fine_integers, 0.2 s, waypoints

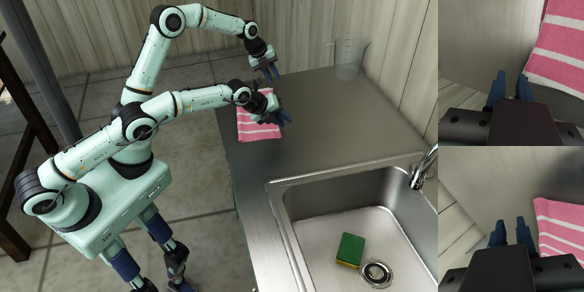R 354 479 974, 37 57 -73, -66 -39 -64, 20. L 192 692 969, 33 24 -91, -73 -55 -41, 20. Camera 792 -337 1733, -50 54 -68, 80 59 -12
35397,47880,97386,-21414,10714,-1041,1995,19244,69248,96869,-24641,12363,-2665,2040

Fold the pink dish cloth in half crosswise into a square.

35038,45232,97946,-21932,10314,-1100,2395,18882,69046,96867,-25205,11430,-2549,2040
